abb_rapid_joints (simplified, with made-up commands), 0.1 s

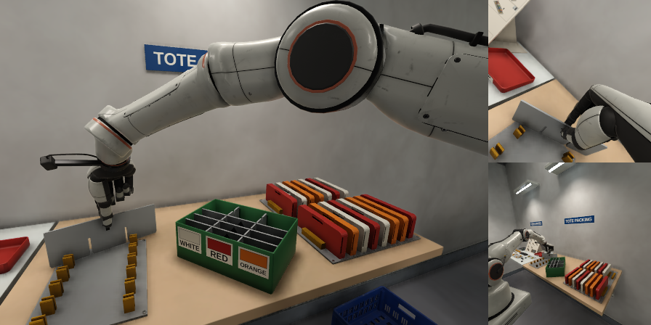R joints -21 65 45 -39 40 32, 903 275 88, 7 0 -100, 100 -6 7, 0, tips 22 57 176, 24 76 178, 9 62 101, -14 57 90, -30 56 81. Torso joints 542. Base. Camera 220 375 395, 74 -63 -24, -64 -77 2
MoveAbsJ [-20.8,64.7,45.1,-38.8,40.4,32.5], v10, fine, tool0;
g_MoveTo 0.0;
Set_thumb [21.7,56.9,176.3];
Set_index [23.9,76.1,178.0];
Set_middle [9.2,61.7,100.7];
Set_ring [-13.7,57.2,90.0];
Set_little [-29.9,55.9,81.0];
Set_torso [541.6];
Set_base [0.0,0.0,0.0];

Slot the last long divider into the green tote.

MoveAbsJ [-20.8,64.6,45.1,-38.8,40.4,32.5], v10, fine, tool0;
Set_thumb [23.4,73.2,169.9];
Set_index [25.8,59.3,172.1];
Set_middle [9.1,61.7,97.1];
Set_ring [-13.7,57.3,86.0];
Set_little [-28.9,56.9,77.0];
